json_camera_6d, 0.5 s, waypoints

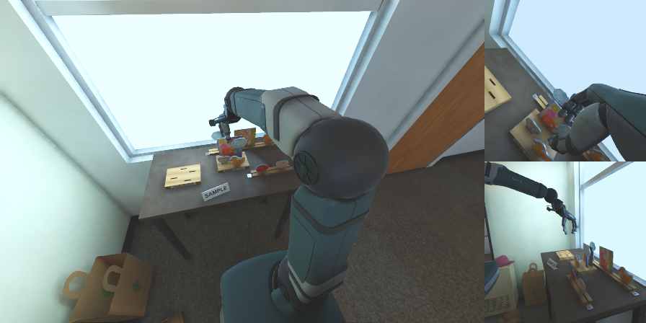R -70 -108 699, 0 70 71, -37 -66 65, 32, tips 15 23 124, 24 70 125, 6 70 125. Camera 664, 0 -70 -71
{"arm": {"position": [-0.070, -0.108, 0.699], "rotation": [-0.931, 0.257, -0.260, -0.366, -0.663, 0.653], "gripper": 0.032, "thumb": [0.015, 0.023, 0.124], "index": [0.024, 0.070, 0.125], "middle": [0.006, 0.070, 0.125]}}

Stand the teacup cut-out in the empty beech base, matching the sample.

{"arm": {"position": [0.091, -0.134, 0.741], "rotation": [-0.997, 0.049, -0.054, -0.073, -0.707, 0.703], "gripper": 0.032, "thumb": [0.015, 0.023, 0.124], "index": [0.024, 0.070, 0.125], "middle": [0.006, 0.070, 0.125]}}
